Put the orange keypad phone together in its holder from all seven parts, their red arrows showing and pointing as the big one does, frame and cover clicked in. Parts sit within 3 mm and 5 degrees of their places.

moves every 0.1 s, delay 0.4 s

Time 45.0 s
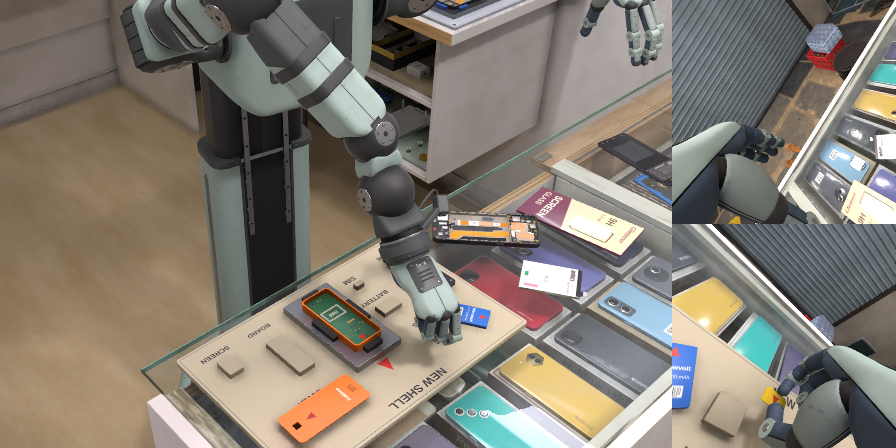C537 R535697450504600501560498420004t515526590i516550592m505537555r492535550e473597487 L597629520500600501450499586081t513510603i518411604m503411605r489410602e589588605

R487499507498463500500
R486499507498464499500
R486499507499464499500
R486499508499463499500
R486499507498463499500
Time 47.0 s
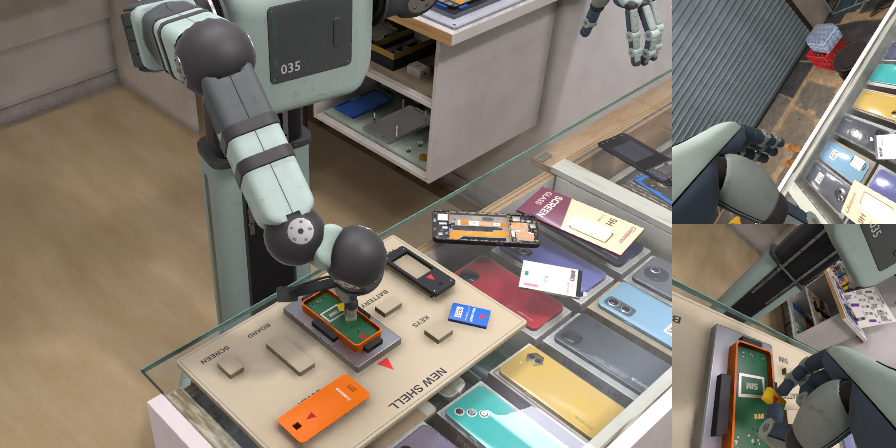C537 R508697464508600504483497599004t515526590i516550592m505537555r492535550e471613478 L597629520500600501450499586081t513510603i518411604m503411605r489410602e589588605

R497502501500487500500
hold
hold
hold
R498500501
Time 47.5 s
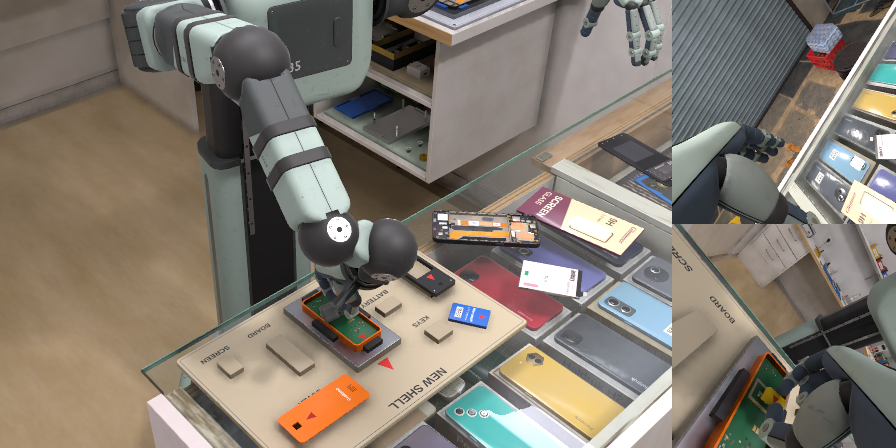C537 R505699465506599510440496580004t515526590i516550592m505537555r492535550e479617481 L597629520500600501450499586081t513510603i518411604m503411605r489410602e589588605

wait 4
R497500500499499499500
R495501499499498498500
R496502500
R497503501
R498503501499500500500
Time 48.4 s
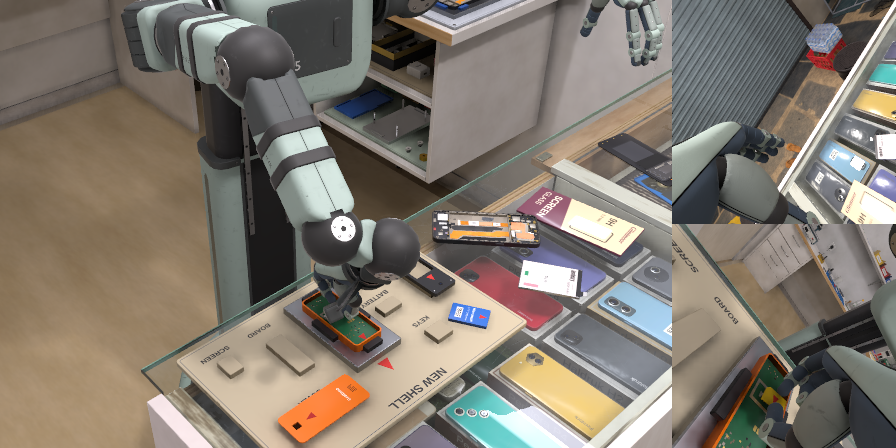C537 R505699465506599509439497579004t515526590i516550592m505537555r492535550e480617482 L597629520500600501450499586081t513510603i518411604m503411605r489410602e589588605

R498502501
R498501501499500501500
R498501500498500502500
R498501500497500503500
Rt500503499i500497498r500501499
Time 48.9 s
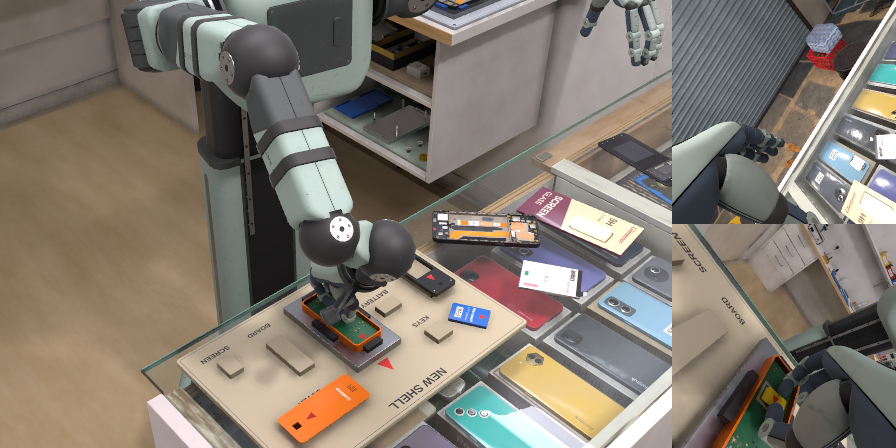C537 R504700464507599508438498578004t515526590i516550592m505537555r492535550e481617483 L597629520500600501450499586081t513510603i518411604m503411605r489410602e589588605

R498499501499500501500t500501500i500499500r500500499
Rt500499500i500501500r500499500
Rr500499501
Rt500498500i500502500r500500501
R499500501t500496500i500505500m500499503r500500502
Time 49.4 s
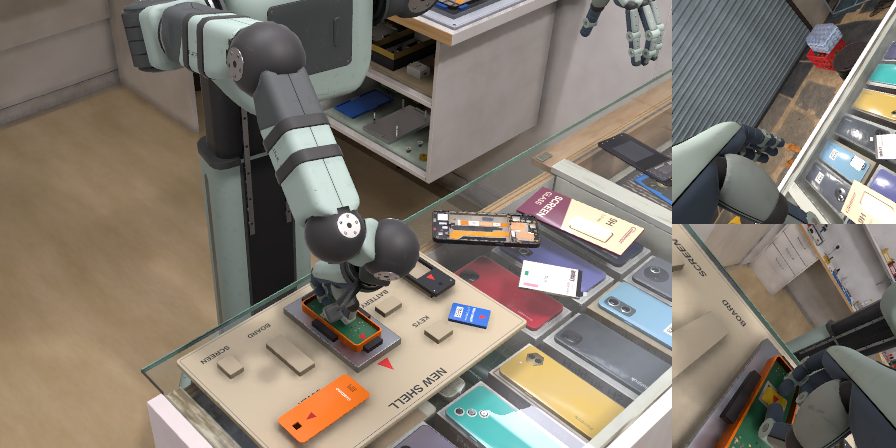C537 R504701464504600505438499579004t515526591i515550592m505537555r492535549e483617484 L597629520500600501450499586081t513510603i518411604m503411605r489410602e589588605

Ri499505500m500499504r500500504
Rt500498500m500500505r500499504
Rm500500504r500500504
Rm500500503
Rm500500502
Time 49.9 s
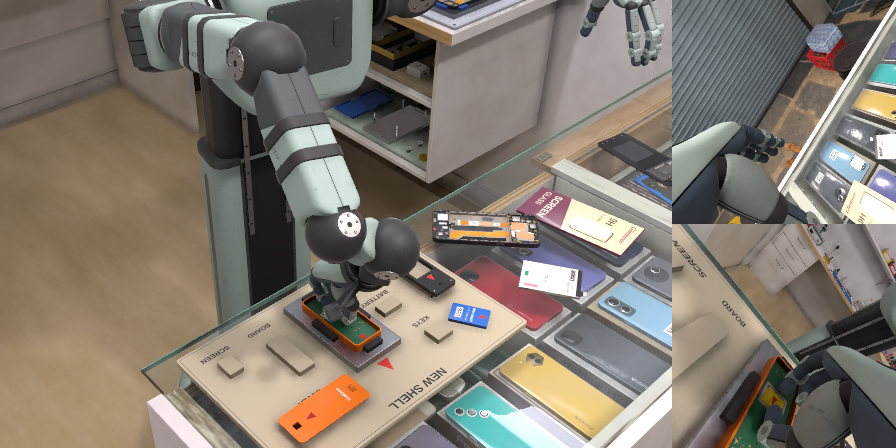C537 R504701464504600505438499578009t515523590i515554592m505537557r492534551e483617484 L597629520500600501450499586081t513510603i518411604m503411605r489410602e589588605

R498498501
R499495501
R501492503
R503490504
R502493504
Ri500500499
